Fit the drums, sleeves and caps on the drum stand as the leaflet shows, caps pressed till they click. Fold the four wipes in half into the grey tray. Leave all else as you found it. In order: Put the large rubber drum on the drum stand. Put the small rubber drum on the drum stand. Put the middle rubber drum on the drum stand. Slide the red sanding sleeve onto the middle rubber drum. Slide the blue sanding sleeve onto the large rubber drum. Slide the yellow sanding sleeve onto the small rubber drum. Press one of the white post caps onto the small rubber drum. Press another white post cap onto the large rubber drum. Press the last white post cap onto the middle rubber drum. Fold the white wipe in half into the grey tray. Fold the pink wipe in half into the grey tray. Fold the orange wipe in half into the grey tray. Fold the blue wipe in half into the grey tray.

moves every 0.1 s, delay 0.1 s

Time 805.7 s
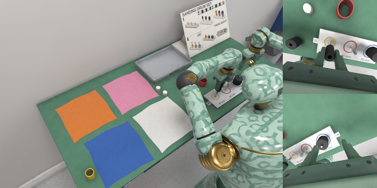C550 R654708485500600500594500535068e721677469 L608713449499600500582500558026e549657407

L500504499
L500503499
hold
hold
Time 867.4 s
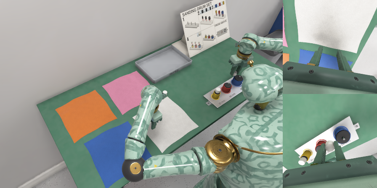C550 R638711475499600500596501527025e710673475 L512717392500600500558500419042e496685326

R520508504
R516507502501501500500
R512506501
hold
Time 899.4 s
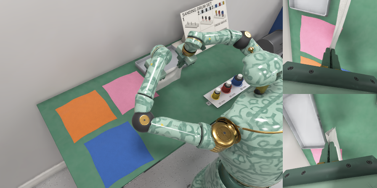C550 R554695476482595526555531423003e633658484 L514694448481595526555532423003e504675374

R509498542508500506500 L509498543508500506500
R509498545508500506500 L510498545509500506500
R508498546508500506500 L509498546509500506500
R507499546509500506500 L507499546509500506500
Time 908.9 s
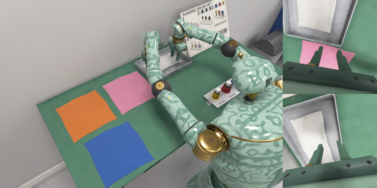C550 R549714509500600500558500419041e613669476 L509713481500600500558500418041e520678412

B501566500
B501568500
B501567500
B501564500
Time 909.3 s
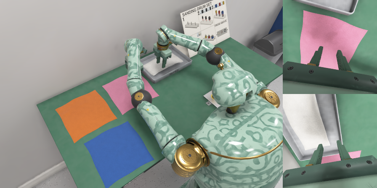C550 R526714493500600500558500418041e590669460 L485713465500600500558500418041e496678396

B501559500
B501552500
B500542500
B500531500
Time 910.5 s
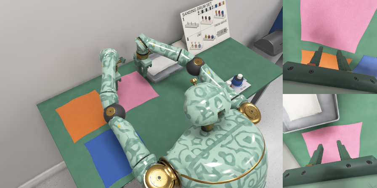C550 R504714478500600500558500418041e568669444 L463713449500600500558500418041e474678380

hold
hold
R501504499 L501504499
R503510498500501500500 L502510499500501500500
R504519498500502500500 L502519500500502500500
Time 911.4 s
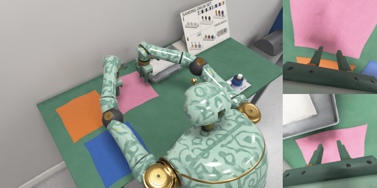C550 R506727477500600500555500416041e573676450 L465727450500600500554500416041e471688379

R501520499 L501519499
R501514499 L501513499
R501507500500500501500 L501508499
R500504500 L500504500
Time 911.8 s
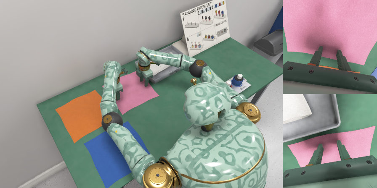C550 R506734477500600500554500416041e574679451 L465733450500600500554500416041e470692379

R500504499 L500504500
R500503499
L501501499
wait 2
R500501499500500500496 L501501499500500500496
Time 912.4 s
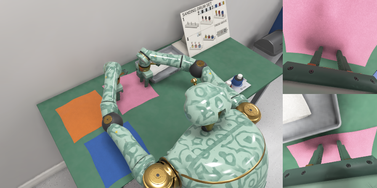C550 R506735477500600500554500416041e574680451 L465734450500600500554501416041e470692379

hold
L500501500500500500497
R500501500500500500497 L500501500500500499490
hold
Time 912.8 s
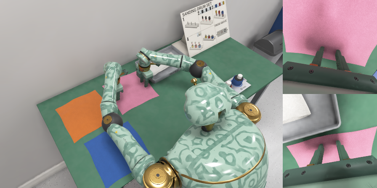C550 R506735477500600500554500416034e574680451 L465734450499600500554500416027e471692379

L500501500500500500509
hold
hold
R500501500500500500497 L501501500500500500496
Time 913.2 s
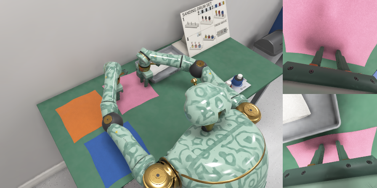C550 R506735477500600500554500416034e574680451 L465734450500600500554500416035e471692379

hold
L500501500500500500497
hold
hold
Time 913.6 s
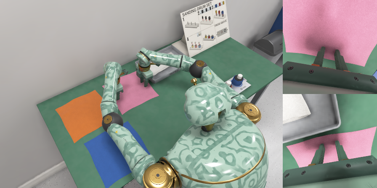C550 R506735477500600500554500416032e574680451 L465734450499600500554500416029e471692379

R500501500500500500494 L500501500500500500497
hold
R500501500500500500495 L500501499500500500495
hold
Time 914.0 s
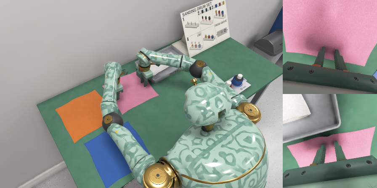C550 R506735477500600500554500416022e574680451 L465734450499600500554500416022e471692379

L500501500500500499497
hold
L500501500500500500500
hold
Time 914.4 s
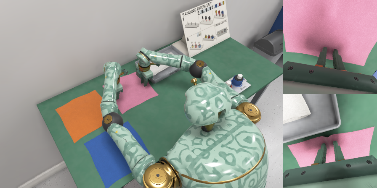C550 R506735477500600500554500416022e574680451 L465734450500600500554500416019e471692379

R500501500500500500494 L500501499500500500497
hold
hold
hold
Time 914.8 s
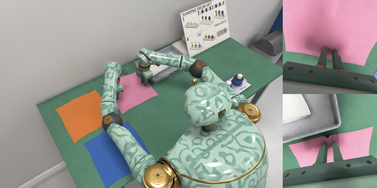C550 R506735477500600500554500416017e574680451 L465734450500600500554500416016e470692379

R500501500500500500495 L501501500500500500495
hold
hold
hold
R500501500500500500495 L500501500500500500496
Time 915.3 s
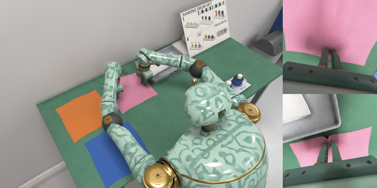C550 R506735477500600500554500416012e574680451 L465734450499600500554500416011e471692379

hold
hold
hold
L500501499500500500495
hold
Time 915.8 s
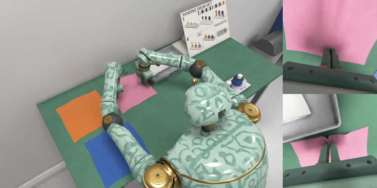C550 R506735477500600500554500416007e574680451 L465734450499600500554500416000e470692379

hold
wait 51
R501498500 L500499500
R501495500 L500496500500500499510
R501492500 L501494499500500499508
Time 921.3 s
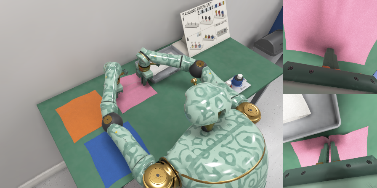C550 R506734477500600500554500416007e574679451 L465734450500600500554500416000e470692379

R501491499 L501493499500500500527
R500490499 L500494499
R500490500 L500495500500500500540
R500491500 L500496500500500500540
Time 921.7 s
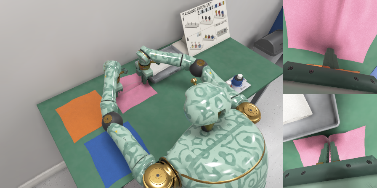C550 R506731477500600500554500416006e574677451 L465732450500600500554500416000e471691379

R501492499 L501496499500500500534
hold
hold
hold
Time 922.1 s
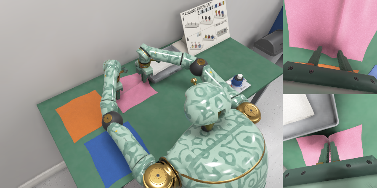C550 R506728477500600500554500416006e574676451 L465730450500600500554500416046e471690379

hold
R500499499 L502503500
L504506501
L503507501
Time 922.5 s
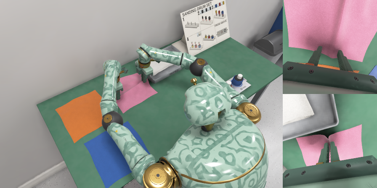C550 R506728477500600500554500416006e574676451 L465732450500600500554500416046e471691379

L501505500
L500505499
L501504499
L501502499
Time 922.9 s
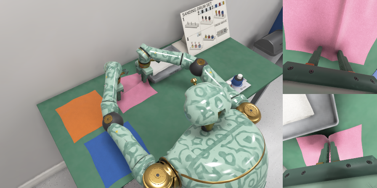C550 R506728477500600500554500416006e574676451 L466734450500600500554500416046e471692379

L501502499
hold
hold
L501502499500500500490
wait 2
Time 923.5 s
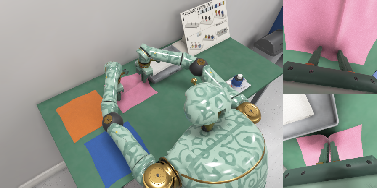C550 R506728477500600500554500416006e574676451 L466734450499600500554501416036e471692379

hold
L500502500500500500490
hold
hold
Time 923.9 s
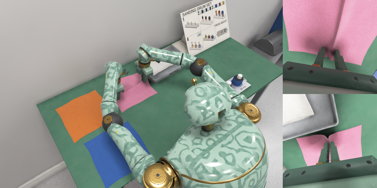C550 R506728477500600500554500416006e574676451 L466734450499600500554501416027e471692379

hold
L500502499500500500490
hold
L500502499500500500497
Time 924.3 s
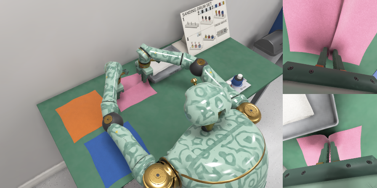C550 R506728477500600500554500416006e574676451 L466734450499600500554501416018e471692379

hold
L500502500500500499492
L500502500500500499492
L500502500500500500495
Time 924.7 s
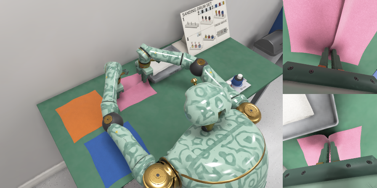C550 R506728477500600500554500416006e574676451 L466734450500600500554500416010e471692379

L500502500500500500495
hold
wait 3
R500496500 L500498499500500501500
R500492501501500501500 L500493499501499501500
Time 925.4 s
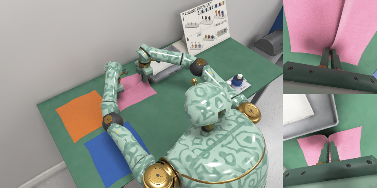C550 R506728477500600500554500416006e574676450 L466734450500600500554500416008e471692379

R500486501502499502500 L500485499502499501500
R500481500503499502500 L500479499502499502500
R500477500504499502500 L501474499503499502500
R500476501504499502500 L501473499503499502500
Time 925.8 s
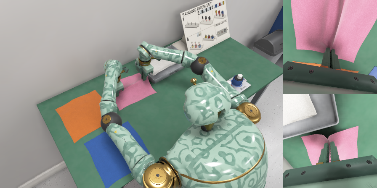C550 R506722477498600503555504416006e576672451 L466727450498600503555504417003e469689378

R499476501504498502500 L500472500503499502500
R498475503504498503500 L500472500503499502500
R496477505504499503500 L499472501503499502500
R494478508505499504500 L498473502503499502500
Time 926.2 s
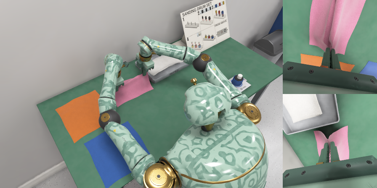C550 R505712478494599509557511418006e576666450 L465716450495600508556509418003e468682377

R493482510508499505500 L496475506505499503500
R491485513511499508500 L493478509507499505500
R489488515513500509500 L491482513510499507500
R488489518513500509500 L489485516513500509500
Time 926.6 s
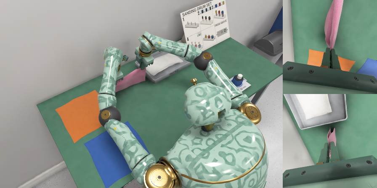C550 R502705483485597521556526421006e578664450 L463706453489598515557519420003e469678377

R486489519513500510500 L486487519515500511500
R486489520514500510500 L485488521515500511500
R486490520514500510500 L485489523515500511500
R486490520514500510500 L484489523516500511500
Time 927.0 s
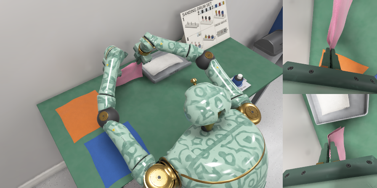C550 R496701492472588539551548429006e580665451 L457701462475590535552543426003e468680376

R486490519513500510500e503509504 L484489522516500511500
R487490519513500509500e501509503 L484489521515500510500
R489491517511501508500e500508502 L487490520514500509500
R491492513509500507500 L489492517512500508500
